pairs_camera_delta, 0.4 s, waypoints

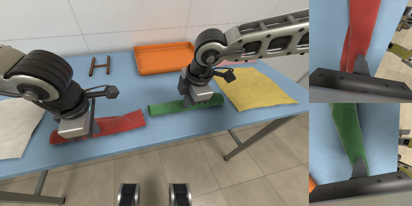R 114 4 425, -2 58 81, 22 80 -57, 0. L -176 80 354, -3 58 81, 22 80 -56, 0. Base. Head 0 49. Camera 344, 0 -66 -75

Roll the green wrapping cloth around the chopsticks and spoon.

R: position x=+0 y=+2 z=+2 rotation rx=-0.1 ry=+0.0 rz=+0.0 grip=+4 | L: position x=+0 y=+0 z=+1 rotation rx=-0.1 ry=+0.0 rz=+0.0 grip=+4 | base forward=+0 left=+0 turn_left=+0.0 | head pan=-0.1 tilt=+0.0
